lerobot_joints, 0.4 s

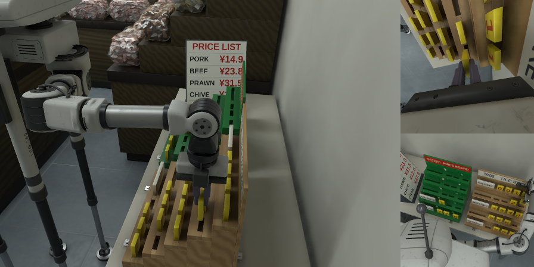R joints 76 103 -89 76 -78 93 -90, 719 -367 255, 1 0 -100, 100 0 1, 11. Torso joints 685. Base. Camera 761 -900 783, -8 84 -54, 99 11 3
{"j1.pos": 76.2, "j2.pos": 102.9, "j3.pos": -89.1, "j4.pos": 75.7, "j5.pos": -77.8, "j6.pos": 93.3, "j7.pos": -90.0, "grip.pos": 10, "t1.pos": 685.1, "forward.pos": 0.0, "left.pos": 0.0, "turn_left.pos": 0.0}

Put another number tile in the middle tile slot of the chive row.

{"j1.pos": 75.4, "j2.pos": 105.5, "j3.pos": -87.3, "j4.pos": 73.4, "j5.pos": -76.0, "j6.pos": 96.3, "j7.pos": -90.8, "grip.pos": 0, "t1.pos": 685.1, "forward.pos": 0.0, "left.pos": 0.0, "turn_left.pos": 0.0}
